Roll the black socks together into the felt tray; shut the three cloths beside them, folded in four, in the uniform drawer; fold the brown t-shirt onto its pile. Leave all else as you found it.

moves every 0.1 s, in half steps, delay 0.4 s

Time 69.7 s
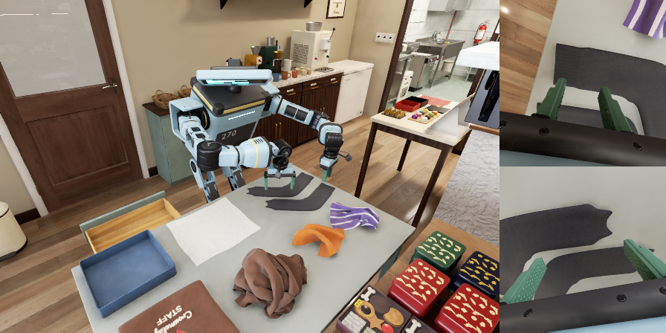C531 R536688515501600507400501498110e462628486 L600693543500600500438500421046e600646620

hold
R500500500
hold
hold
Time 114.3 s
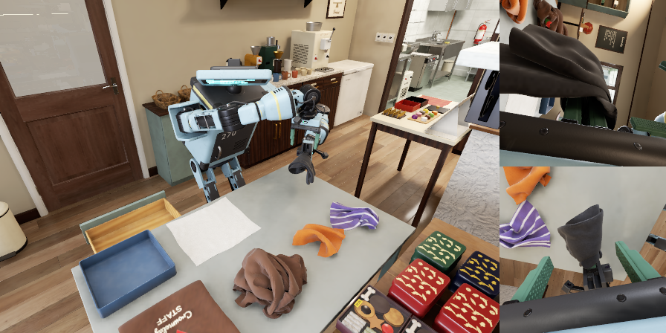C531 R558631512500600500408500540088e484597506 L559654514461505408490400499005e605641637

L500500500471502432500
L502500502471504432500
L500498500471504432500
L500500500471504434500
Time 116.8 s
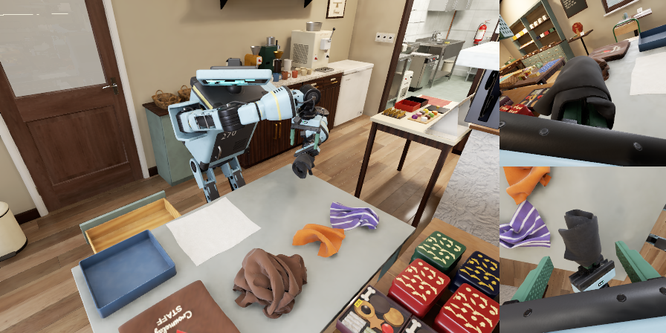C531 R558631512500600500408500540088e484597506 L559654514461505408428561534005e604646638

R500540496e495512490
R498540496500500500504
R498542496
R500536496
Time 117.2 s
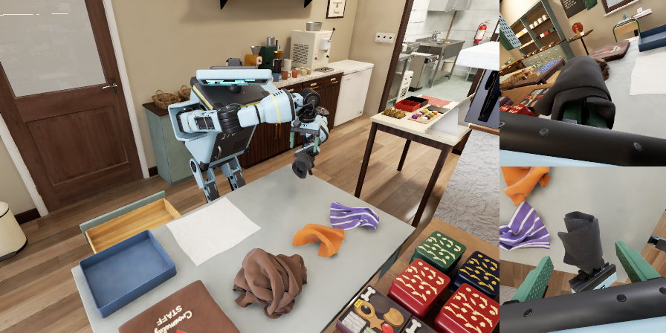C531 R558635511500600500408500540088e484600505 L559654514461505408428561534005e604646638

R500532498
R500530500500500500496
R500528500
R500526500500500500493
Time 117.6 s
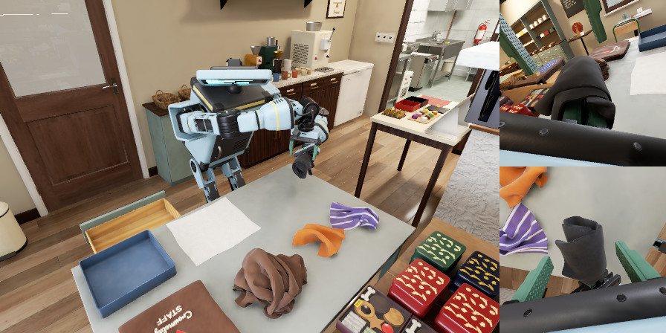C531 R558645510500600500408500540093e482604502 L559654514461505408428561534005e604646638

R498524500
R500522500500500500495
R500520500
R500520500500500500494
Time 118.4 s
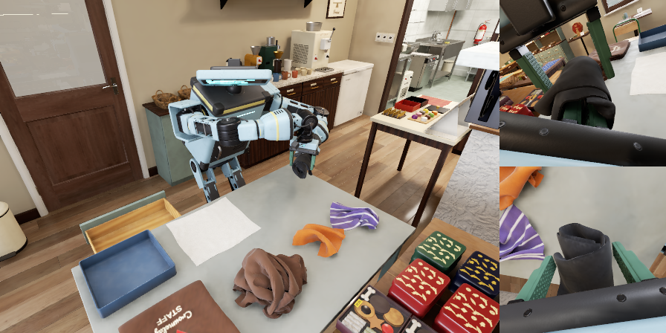C531 R558656510500600500408500539075e482611500 L559654514461505408428561534005e604646638

R500514500
R500510500
hold
hold
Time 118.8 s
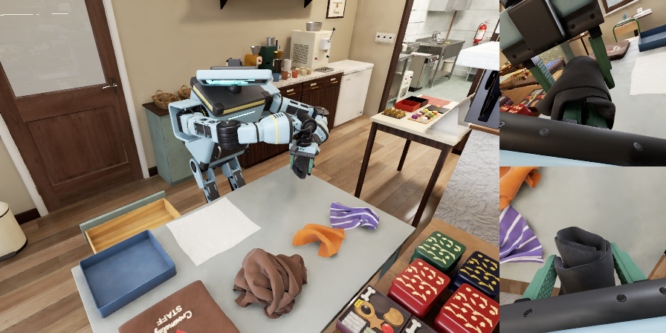C531 R558660510500600500408500540070e481612499 L559654514461505408428561534005e604646638

hold
R500500500500500500495
hold
hold
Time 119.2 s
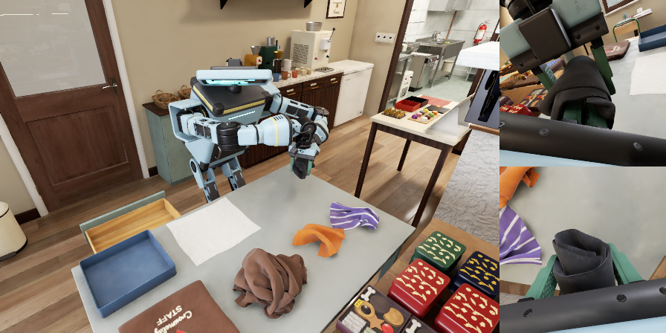C531 R558662510500600500408500540064e481613499 L559654514461505408428561534005e604646638

R500500500500500500495
hold
R500500500500500500497
hold
hold
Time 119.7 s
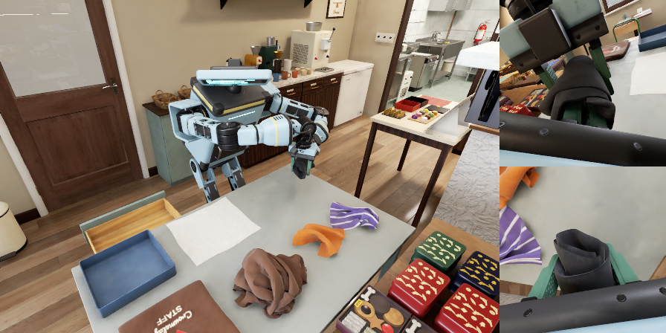C531 R558662510500600500408500540054e481613499 L559654514461505408428561534005e604646638

R500500500500500500495
hold
R500500500500500500495
hold
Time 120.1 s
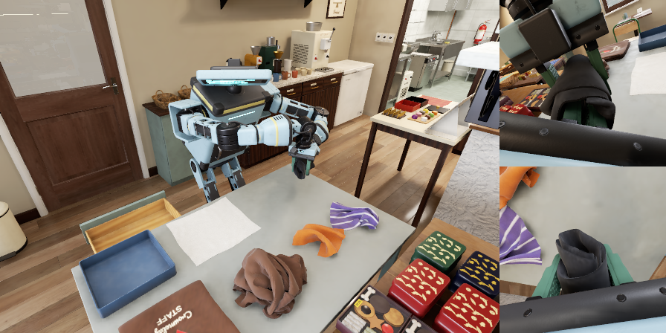C531 R558662510500600500408500540051e481613499 L559654514461505408428561534005e604646638

R500500500500500500495
hold
R502500502500500500495
hold
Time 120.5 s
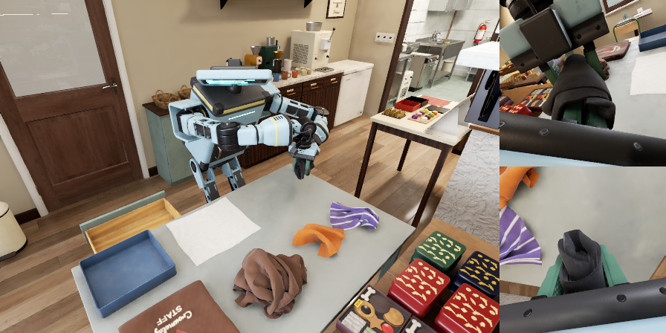C531 R558662510500600500408500540042e481613499 L559654514461505408428561534005e604646638

R500500502500500500495
hold
R502500504500498500495
hold
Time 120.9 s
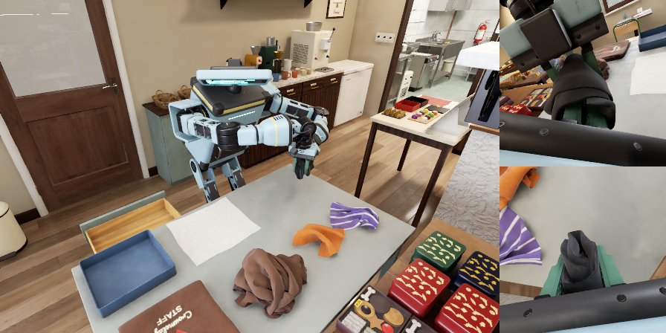C531 R558662510500600500408500540037e481613499 L560654514461505408428560534005e604646638

R502500504502500500495
hold
R500500504500500500495
hold
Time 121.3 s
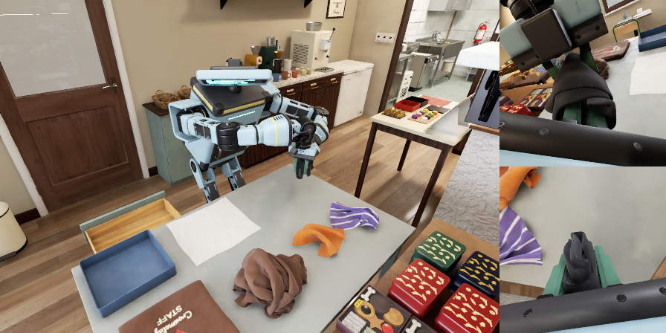C531 R557662509501600499408501539033e481613499 L560654514461505408428560534005e604646638

hold
hold
R502500506502500502495
hold
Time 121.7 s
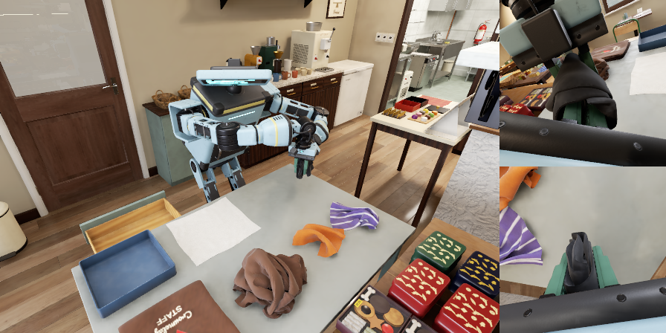C531 R557662509501600499408501540029e481614498 L560654514461505408428560534005e604646638

hold
hold
R500500506500498500495
hold
R502500506502500502504
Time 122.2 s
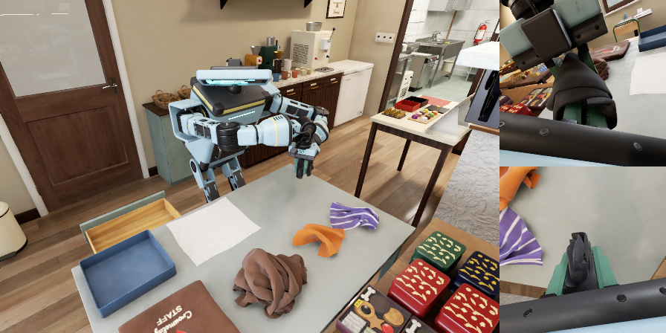C531 R558662509500600500408501540028e481614499 L560654514461505408428560534005e604646638

R502500506502500502500
R502500506500498500504
hold
hold
hold
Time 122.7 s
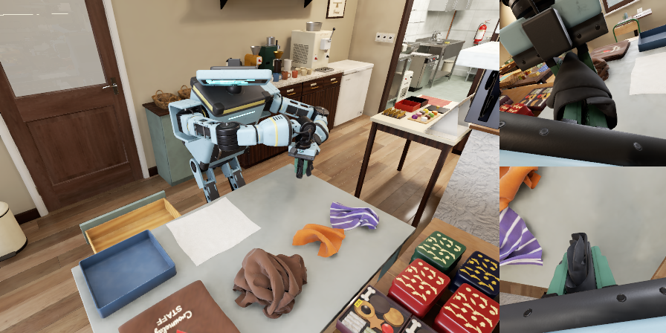C531 R557662509501600499408501540025e481614499 L560654514461505408428560534005e604646638

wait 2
L496500496498500498515
L496500496498500498505
R502500506502500502504
R502500506502500502504
R502500506502498500504
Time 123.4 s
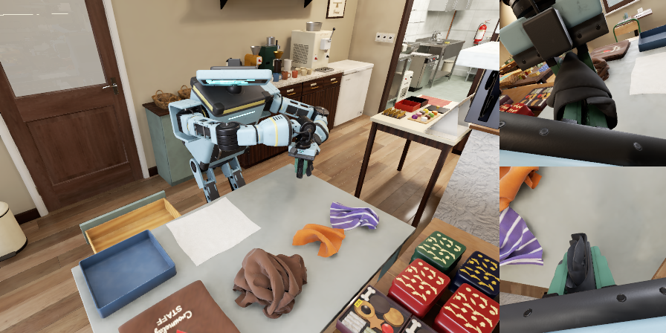C531 R557662509501600499408502540024e481613498 L560654514461505408428560534006e604646638

R500500504
R498500500500500500504
R496500496e500490500
R497500490500500500504
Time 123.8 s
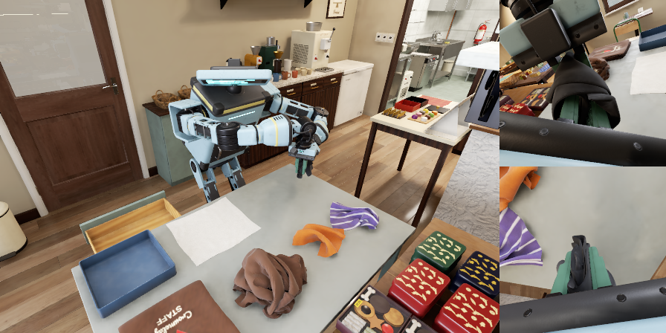C531 R557662509500600499408500540018e481614499 L560654514462505408428561533011e604646638

R493500483
R492504479
R492502479500500502504
R492500479
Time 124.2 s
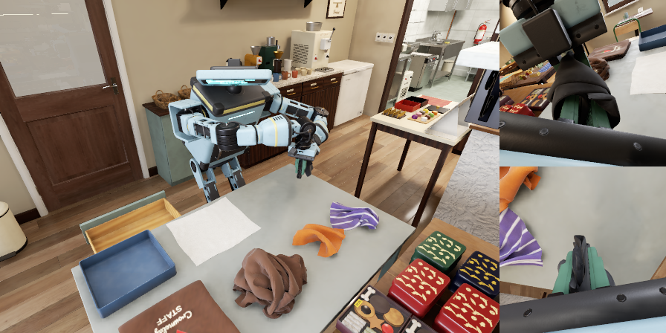C531 R557662509500600499408501540016e480613498 L559654514461505408428561533010e604646638

R492500479500500500500 L502498502
R491502481
R493502487
R497500492
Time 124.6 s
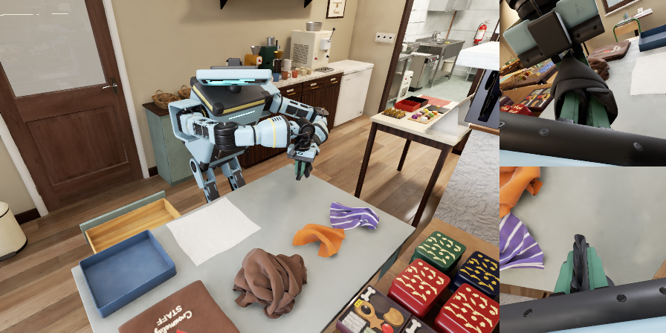C531 R555662505500600500408500539014e478613497 L559654513461505408428561533011e604646637

hold
hold
hold
hold
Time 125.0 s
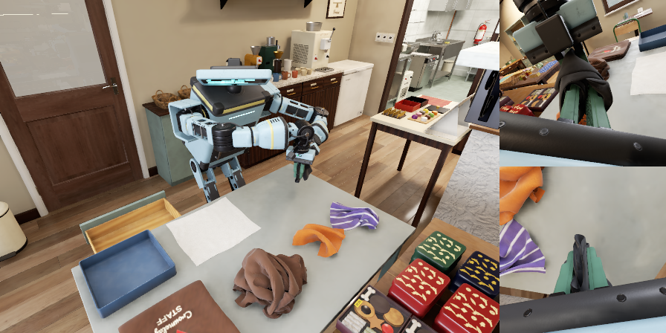C531 R554663501500600500408500539014e477613495 L559654514461505408428561533011e604646638

hold
R498500494
R495500488
R491502483
R491502481
R492502477
R490500475
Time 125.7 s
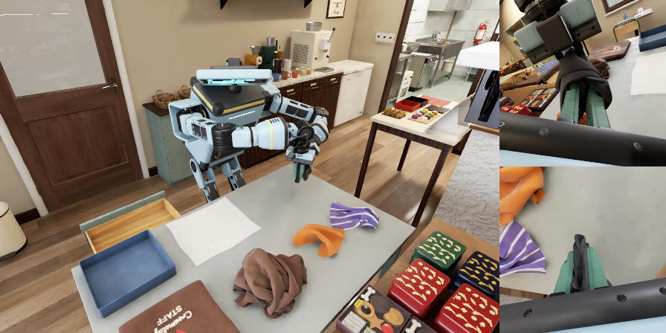C531 R553663500500600500408500539014e476613495 L559654514461505408428561533011e604646638

R490500475
R488502473
R488502473
R490502473
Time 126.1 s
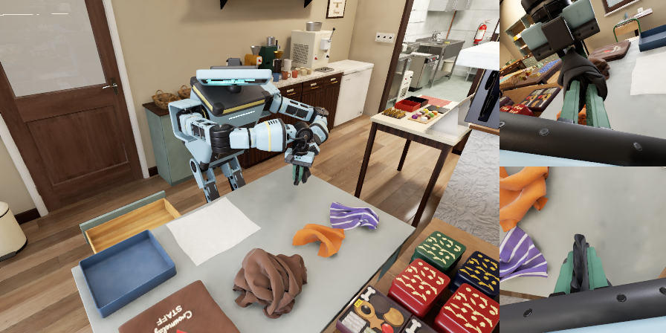C531 R552663496500600500408500539014e475614494 L559654514461505408428561533011e604646638

R490500475
R490500477
R492500477
R492502479
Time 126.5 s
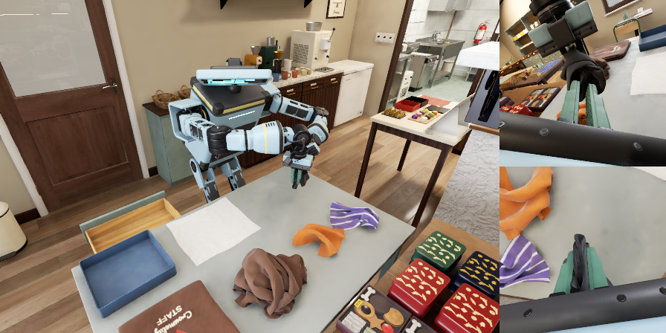C531 R549663490500600500408500539014e472614492 L559654514461505408428561533011e604646638

R493502485
R497500490
R498498494
hold
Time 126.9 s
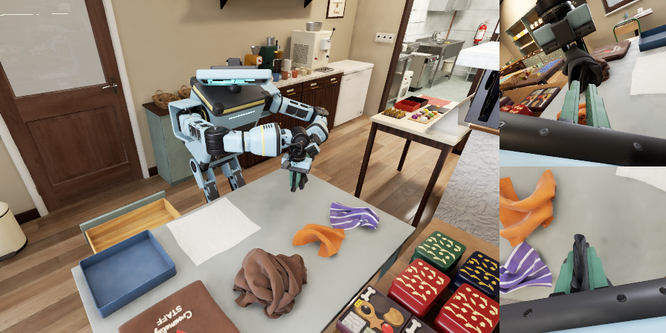C531 R547663484500600500408500539014e470615491 L559654514461505408428561533011e604646638

hold
R500500500
hold
hold
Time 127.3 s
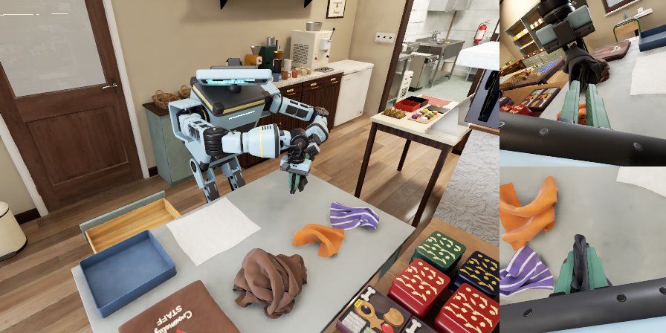C531 R546664482500600500408500539014e469615490 L559654514461505408428561533011e604646638

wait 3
B500499499
B499495497
B499489493
B498482488
B498476484
B497472481
B497469479
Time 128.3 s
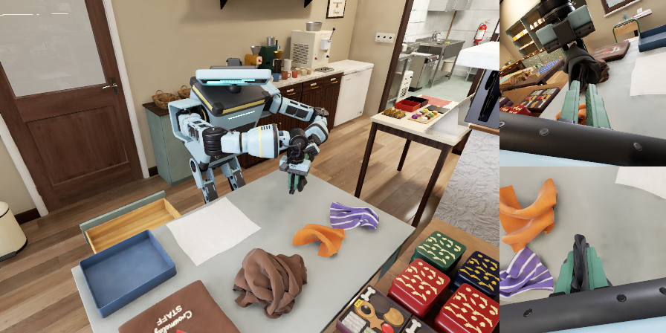C531 R544663481500600500408500540014e468615490 L558654513461505408428561534011e603646637

B496467478
B496467477
B497468478
R500500500500500500504 B497471480
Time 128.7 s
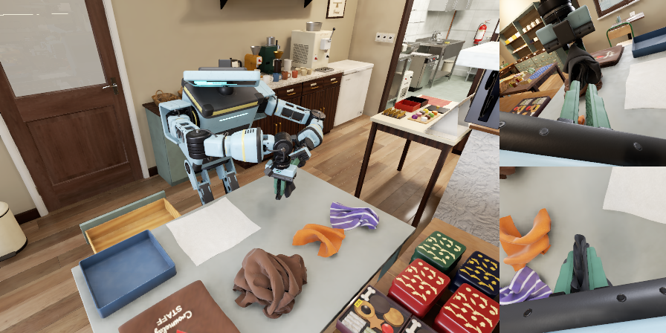C531 R525663470500600500411500545014e449615483 L541654500455505411430561538011e593646621

B498475483
B498481486
B499487491
B499493496
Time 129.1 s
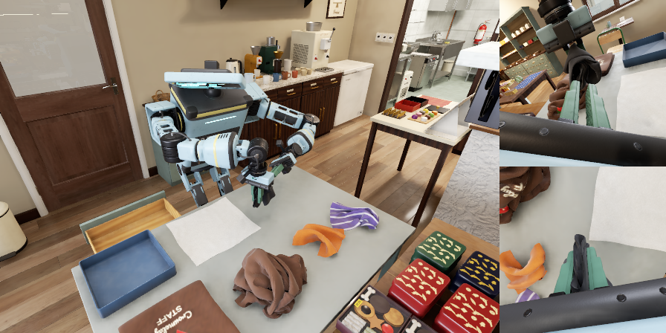C531 R503664458500600500414500551013e428615476 L521654487449505414433561543011e581646604

hold
hold
hold
hold
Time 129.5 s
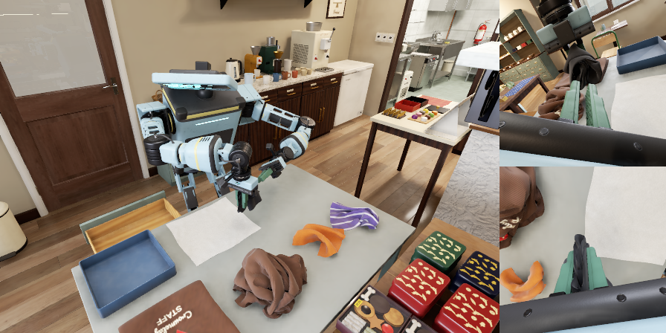C531 R493664453500600500416500554013e420615474 L512654482447505415435561545011e576646598

hold
hold
hold
hold
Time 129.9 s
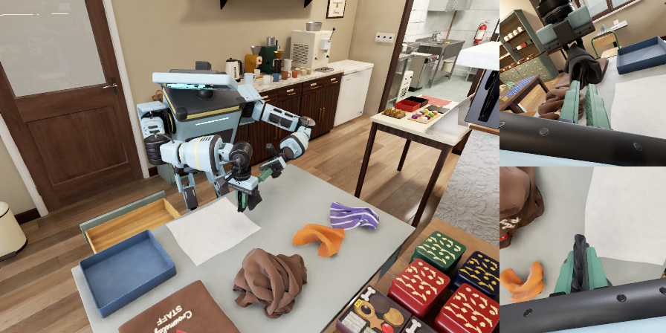C531 R494664454500600500415500553013e419615474 L512654482447505415434561545011e576646597

R498500498
R484502493500498502500
R467502485502498502500
R453502480502498502500
R446502476502498504500
R438504471504496504500
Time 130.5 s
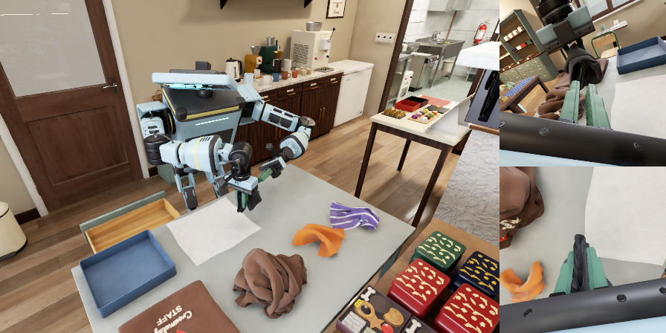C531 R493664453500600500415500553013e418615473 L512654482447505415434561545011e576646597

R434504469504496504500
R428504467504496506500e446496492
R422504466504494506500
R420504466502494506500
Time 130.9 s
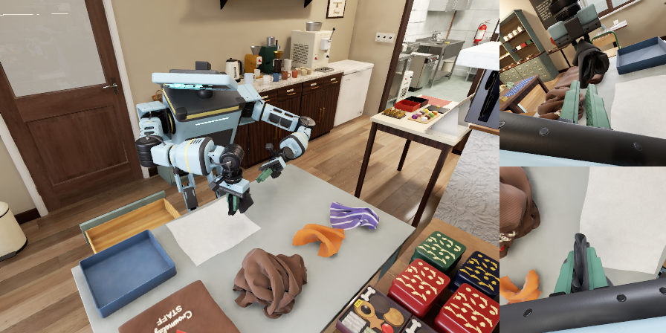C531 R484664449498600501414498552013e412616471 L512654482447505415435561545011e576646597

R420506466504496506500
R420506466504496506500
R420506466504494506500
R424506468504494506500e454500503
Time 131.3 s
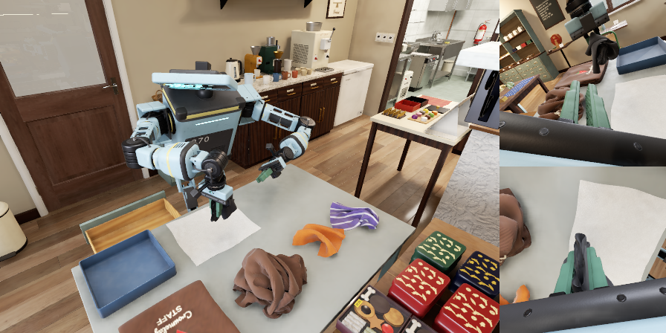C531 R466665441494600503412493548013e397616469 L512654482447505415435561545011e576646597

R426508470504496506500e456496505
R424508474502498506500
R422510476501498508500
R416516476503498508500
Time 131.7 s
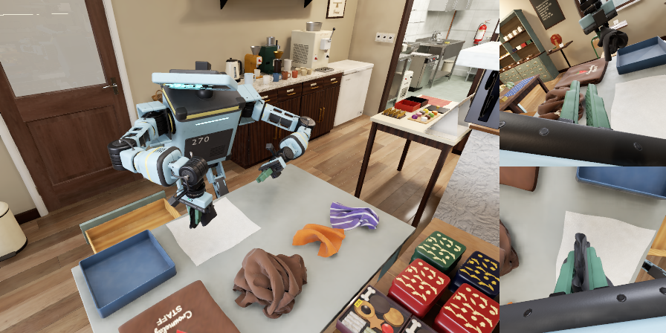C531 R448666433490599505411488544013e386617468 L512654482447505415435561545011e576646597

R412518475503498508500
R409520477503500508500
R407522479503500508500e457504509
R407526481503498508500e457502511
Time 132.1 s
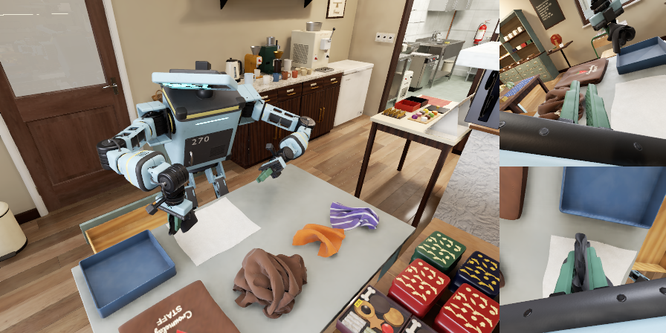C531 R431669428485599507411483542013e376618469 L512654482447505415435561545011e576646597

R411526481503498508500
R417528482503498508500
R423530484503498508500
R433530485503500508500
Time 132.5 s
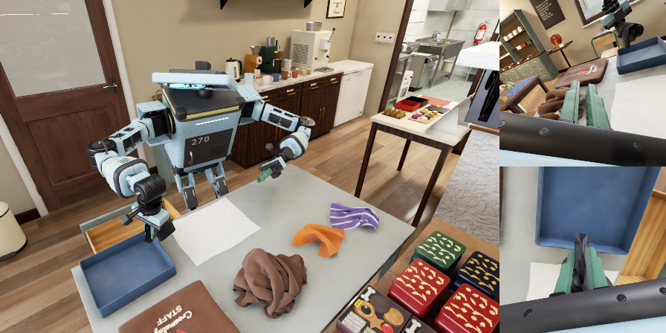C531 R413673423480597509411478541013e368619471 L512654482447505415435561545011e576646597

R443528486503500508500
R457528489503498508500
R471528492502498506500
R483530493502500506500
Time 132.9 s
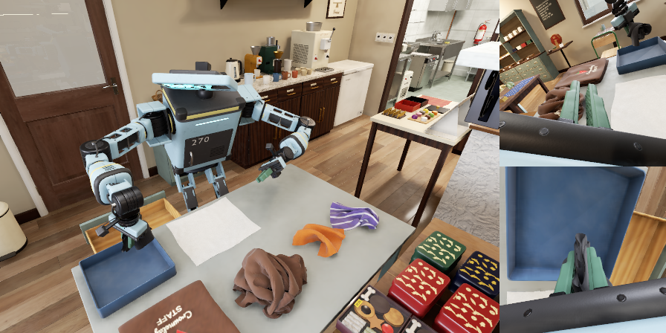C531 R393680419474596512412471539013e360622474 L512654482447505415435561545011e576646597

R488530495502500506500
R492532495502500506500
R492534495502500506500e519508493
R494534496504500506500
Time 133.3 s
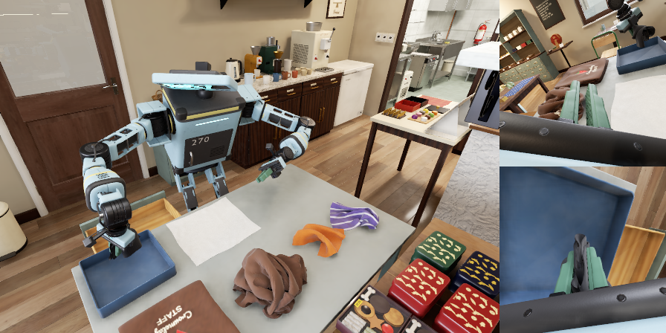C531 R385686417469594513414466537013e360624474 L512654482447505415434561545011e576646597

R494534496
R494536498502500504500
R494532498502500506500
R496530500
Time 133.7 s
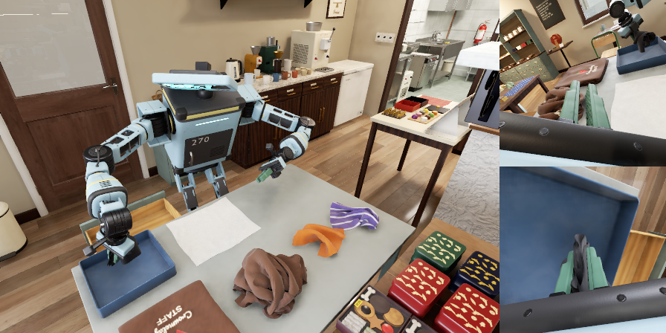C531 R383693416465593515415462537013e363627473 L512654482447505415434561545011e576646597

R498526498502498504500
R496522498
R498516498500500502500
R500508500
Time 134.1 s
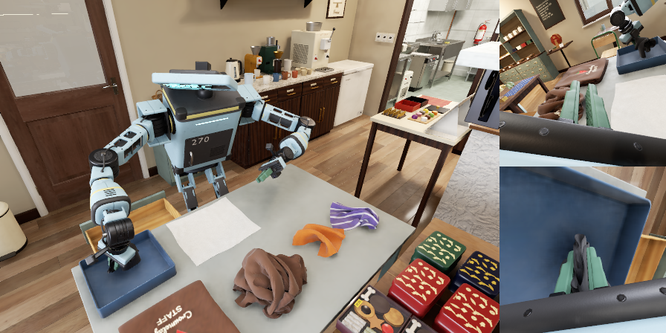C531 R381700415462591517417458536013e367631472 L512654482447505415434561545011e576646597

R500502500
hold
hold
hold
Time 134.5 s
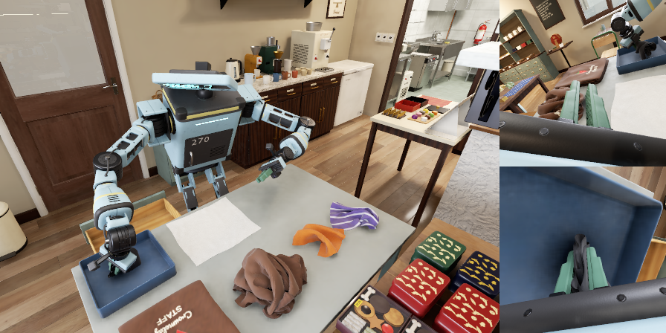C531 R381705415460590517417457536013e370633471 L512654482447505415434561545011e576646597

R500500500502500502508
hold
R500500500500500500515
R500498500500500500509
R502498500500500500505
hold
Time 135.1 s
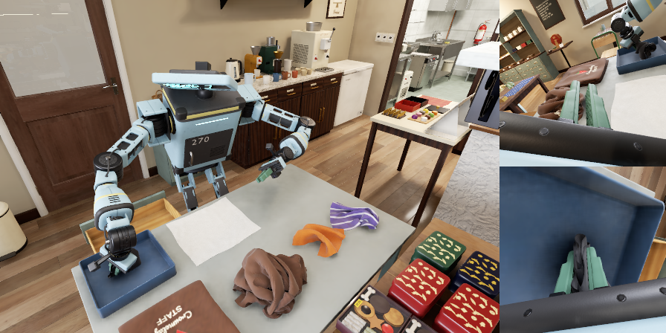C531 R381706414460590518418456535014e371634471 L512654482447505415435561545011e576646597

R502498498500500500513
R502498498
R502498498500500500511
R502498500
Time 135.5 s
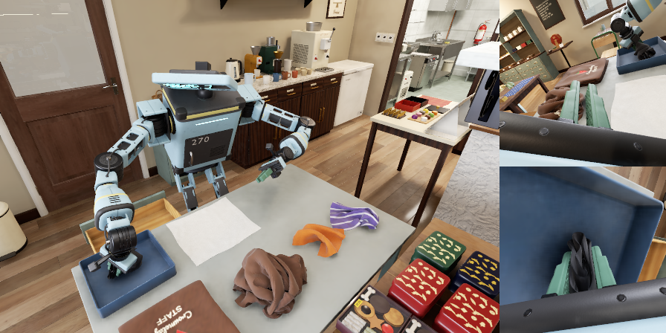C531 R381705415460590518418456536033e370634471 L512654482447505415435561545011e576646597

R504498498
R506492498
R508486497500500500503
R510476495
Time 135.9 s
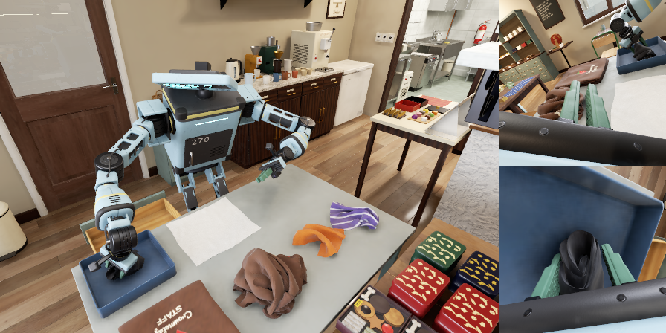C531 R381705414460590518418456536057e371634471 L512654482447505415434561545011e576646597

R514468495
R519458493
R519454491500500500503
R519452489
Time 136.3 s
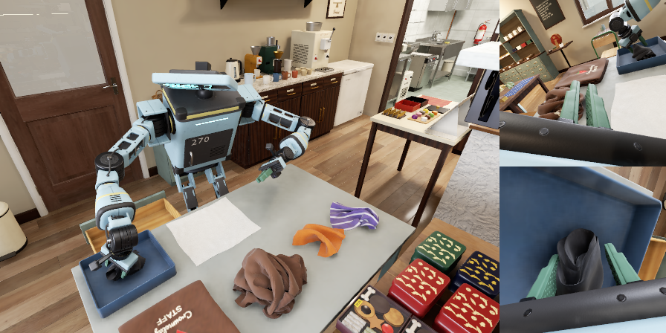C531 R383703414460590517418456536060e372633471 L512654482447505415434561545011e576646597

R521452492e518474495
R521454494
R517458493500500500503
R513466493
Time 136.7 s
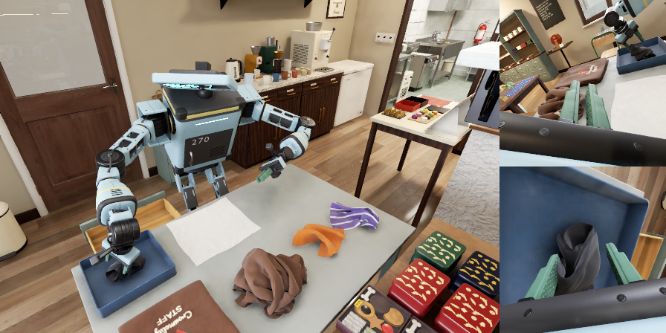C531 R386695412460590517418456536063e374630470 L512654482447505415434561545011e576646597

R510474495
R506486496
hold
R500500500
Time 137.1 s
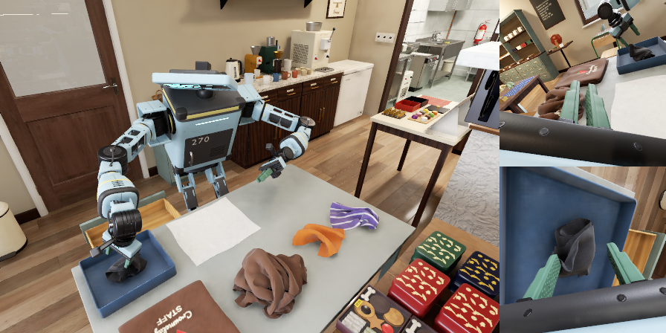C531 R390684411460590517417456536066e377625469 L512654482447505415434561545011e576646597

hold
hold
hold
hold
